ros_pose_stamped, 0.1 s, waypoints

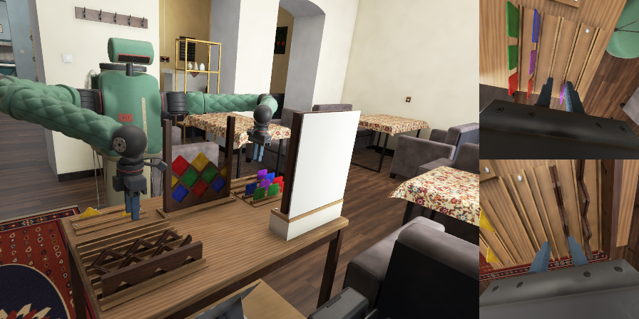R 929 -156 139, 0 0 -100, 99 15 0, 36. L 629 463 151, 0 -4 -100, -99 -15 0, 24. Base. Camera 1699 -284 554, -81 50 -31, 50 86 8
right_pose: {position: {x: 0.9287, y: -0.1561, z: 0.1389}, orientation: {x: -0.653, y: -0.757, z: 0.002, w: 0.001}}
right_gripper: {position: 0.0361}
left_pose: {position: {x: 0.6294, y: 0.4633, z: 0.1507}, orientation: {x: 0.759, y: -0.651, z: 0.016, w: 0.015}}
left_gripper: {position: 0.0241}
base: {forward: 0.0000, left: 0.0000, turn_left: 0.000}

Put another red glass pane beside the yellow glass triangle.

right_pose: {position: {x: 0.9474, y: -0.1438, z: 0.0689}, orientation: {x: -0.653, y: -0.757, z: 0.001, w: 0.001}}
left_pose: {position: {x: 0.6643, y: 0.5240, z: 0.1307}, orientation: {x: 0.754, y: -0.647, z: 0.087, w: 0.075}}
base: {forward: 0.0002, left: 0.0001, turn_left: 0.000}
